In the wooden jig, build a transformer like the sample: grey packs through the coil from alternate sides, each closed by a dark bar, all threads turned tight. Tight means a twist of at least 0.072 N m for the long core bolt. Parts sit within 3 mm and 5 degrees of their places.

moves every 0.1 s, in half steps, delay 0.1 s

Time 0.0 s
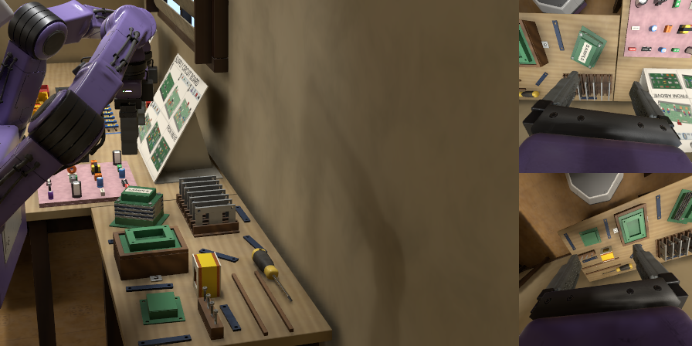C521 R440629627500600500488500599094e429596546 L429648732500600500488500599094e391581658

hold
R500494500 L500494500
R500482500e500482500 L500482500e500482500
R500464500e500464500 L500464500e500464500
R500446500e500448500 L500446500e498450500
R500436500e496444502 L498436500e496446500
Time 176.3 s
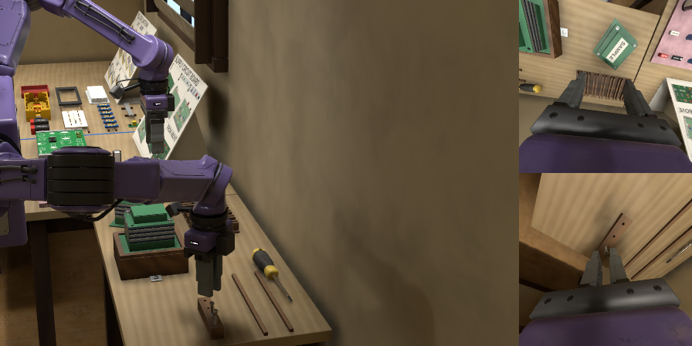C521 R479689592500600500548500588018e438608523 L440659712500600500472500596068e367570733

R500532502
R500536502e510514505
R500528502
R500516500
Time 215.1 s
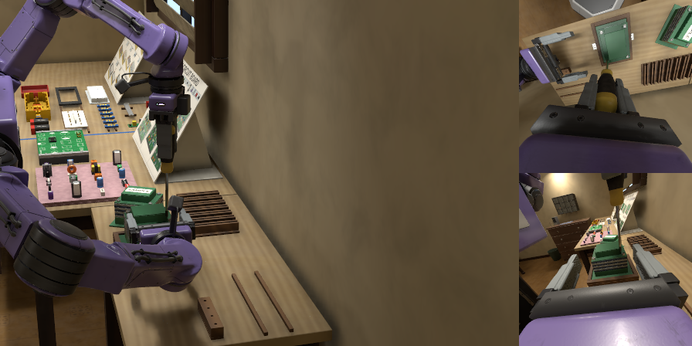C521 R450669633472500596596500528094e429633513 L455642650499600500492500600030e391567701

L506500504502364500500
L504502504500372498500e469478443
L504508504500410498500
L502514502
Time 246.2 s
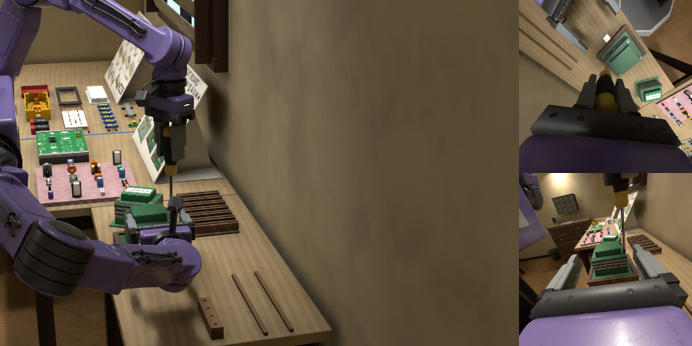C521 R450669633472500596596500528094e429633513 L456643650500600500422500563033e385562686

L500512500500522500500e511506517
L500512500502546500500
L500512498500576500500
L498512498500602502500
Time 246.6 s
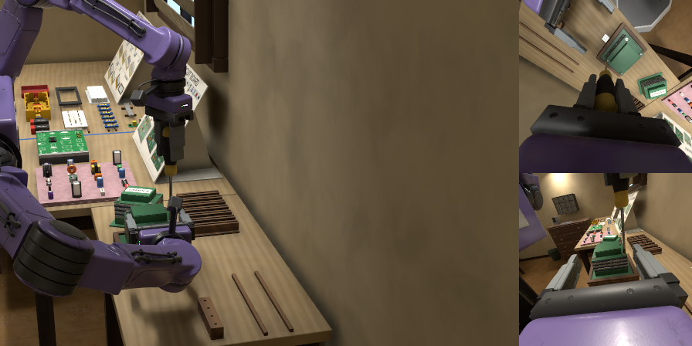C521 R450669633473500596596500527094e429633513 L456643650500600500438500578033e386563690

L498512500500616502500
L496512500500622502500e535526561
L496512500500624500500e535532563
L496512502498626500500
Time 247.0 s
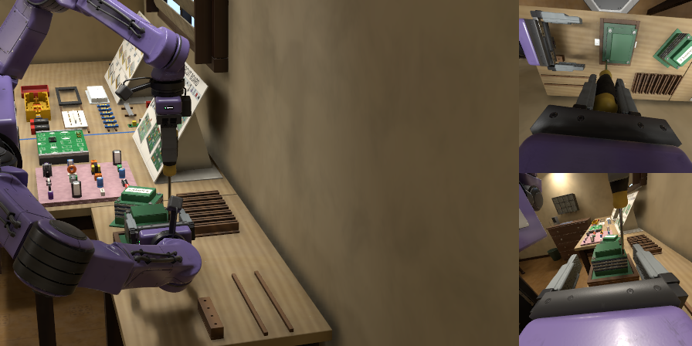C521 R450669633473500596596500527094e429633513 L455643650500600501503499600033e391567699

L496512502498624502500
L498512502498618502500
L498512502500584500500
hold
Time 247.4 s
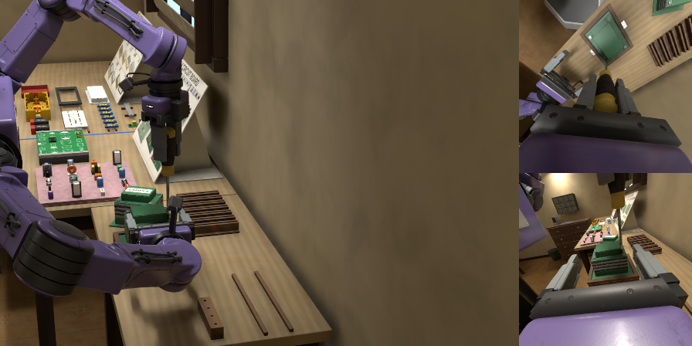C521 R450669633473500596596500527094e429633513 L454643650500600500564500576033e396572707

hold
hold
hold
L504504500
L504496502498496502500e501502506
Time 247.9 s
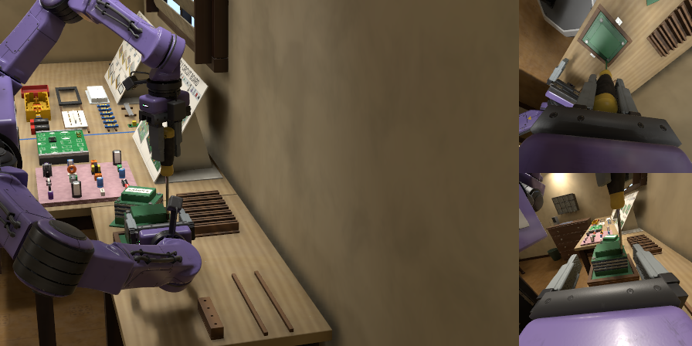C521 R450669633473500596596500527094e429633513 L454643650500600501569499573033e396572708

L503494506498456500500e490490495
L503494510500412500500
L503496510500380500500
L503496506500370500500e466464447
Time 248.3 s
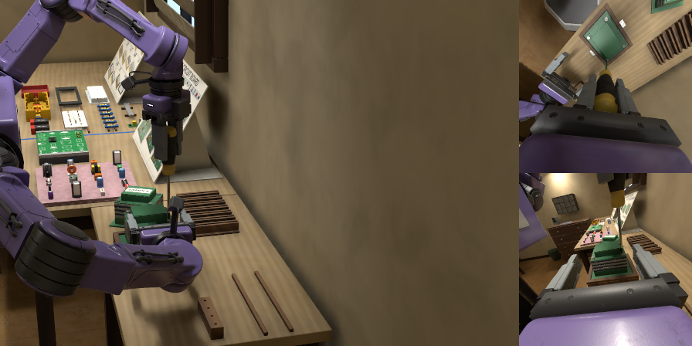C521 R450669633472500596596500528094e429633513 L455643651500600500542500591033e393569704

L506498503500366500500
L506500503502364500500e469474441
L506502504502364500500
L504504504500372500500
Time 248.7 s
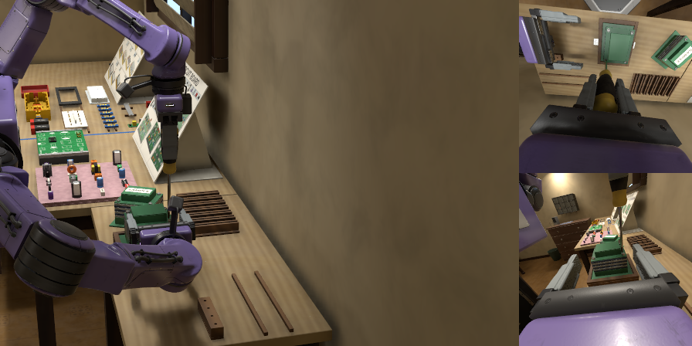C521 R450669633472500596596500528094e429633513 L456643652499600500462500593033e387564694

L504508504500412498500
L502512502500456498500
L500510502
L500508502500500500500
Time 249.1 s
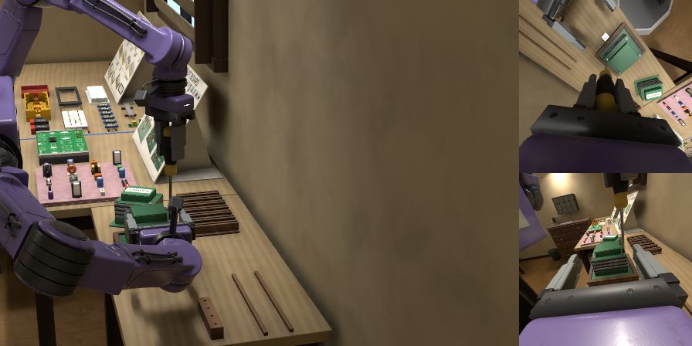C521 R450669633472500596596500528094e429633513 L456644652500600500423500563033e385563688

L500508500500520500500
L500508498500544500500
L498508498500576500500
L498508498500602500500e526516552
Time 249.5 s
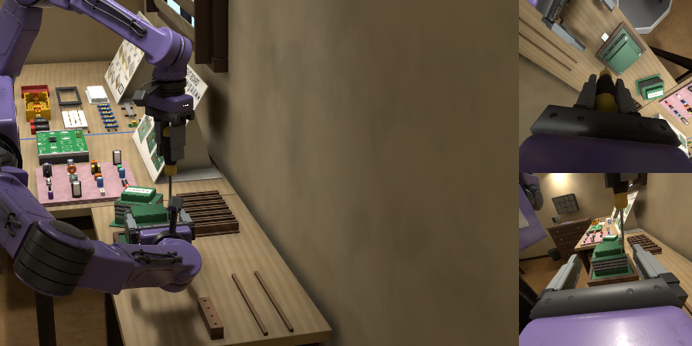C521 R450669633473500596596500527094e429633513 L456644652500600500433500574033e386563690

L496508498500616500500e531522561
L496508500500622502500e535526563
L494508501500624502500e533530561
L494508501500624502500e533534557
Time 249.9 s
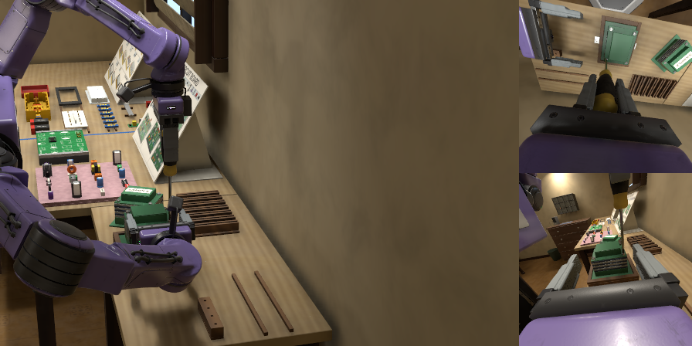C521 R450669633473500596596500527094e429633513 L455644651501600500494500600033e391567701

L494508503500624502500e533538555
L494508503502616502500e534538549
L496506504502582504500e525530534
L496506504502544504500
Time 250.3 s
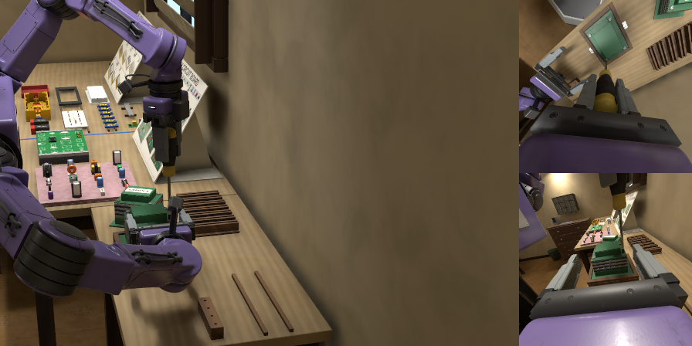C521 R450669633473500596596500527094e429633513 L455644651501600500561499579033e395572709

L498506502
hold
hold
L498506502500520502500
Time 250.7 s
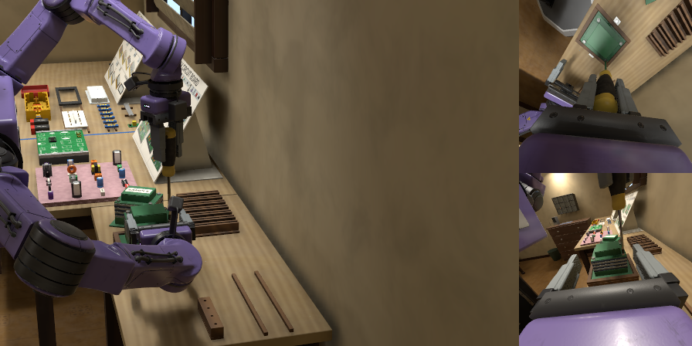C521 R450669633473500596596500527094e429633513 L455644651501600500569499572033e396573710

L500506500500540502500
L500506502500568502500
L500506502500588502500
L498506502500602502500e527542534
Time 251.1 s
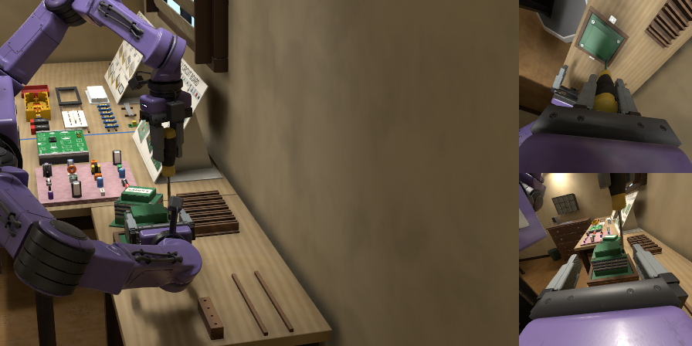C521 R450669633473500596596500527094e429633513 L455644651501600500586499552033e398576712

L498506504500608502500
L498506504500608502500
L498506504500602502500e526548528
L498506504500572502500
